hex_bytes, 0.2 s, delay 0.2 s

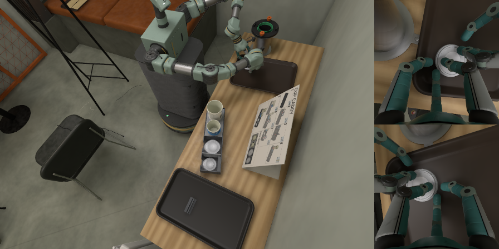R 294 1096 961, 16 85 49, 45 38 -81, 21, tips 0 -18 146, 16 9 146, -16 11 147. L 261 1095 1037, 46 86 -23, 27 -39 -88, 21, tips 0 18 147, 15 -9 147, -16 -10 146. Base. Camera 1130, -13 89 44, 99 15 0

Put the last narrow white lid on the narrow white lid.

76A7D37A67F97F78BFDE88008008008008008008067F47FC7A58137A07FD769884DE9800800800800800800800800800800800800
